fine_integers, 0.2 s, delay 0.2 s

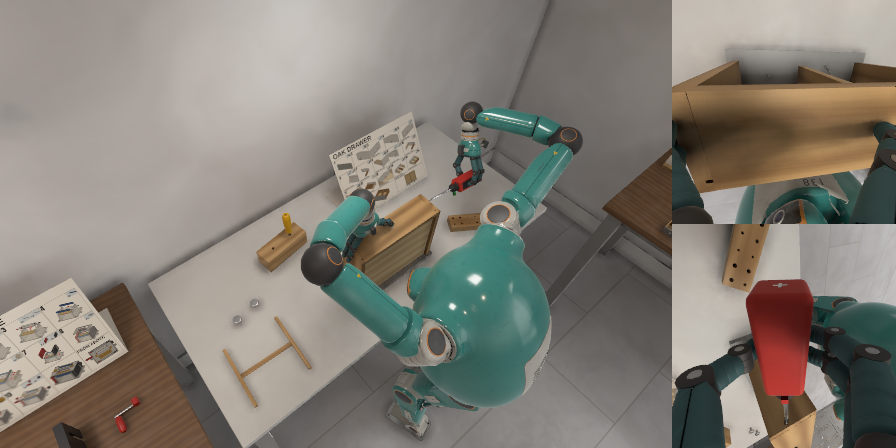R 242 -435 271, -32 34 -88, -86 28 42, 35, tips 0 -27 145, 12 25 146, -12 25 145. L 368 -15 265, -4 -17 -98, -28 -94 18, 126, tips 0 91 135, 12 -92 135, -12 -91 135. Base. Camera -38 657 1403, 38 -47 -80, -79 -61 -2
24205,-43486,27150,16872,-24505,-7322,3480,0,-2702,14496,1152,2514,14587,-1152,2461,14543,36843,-1531,26471,29311,-4234,-287,12610,0,9125,13512,1151,-9169,13528,-1152,-9118,13546,0,0,0

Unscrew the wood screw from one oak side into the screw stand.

24412,-42730,27261,17182,-24400,-7464,2031,0,1664,11923,1151,-987,13140,-1151,-963,13109,36507,-2260,26222,29311,-4312,-297,12610,0,8922,13630,1152,-7529,14394,-1152,-7642,14390,0,0,0
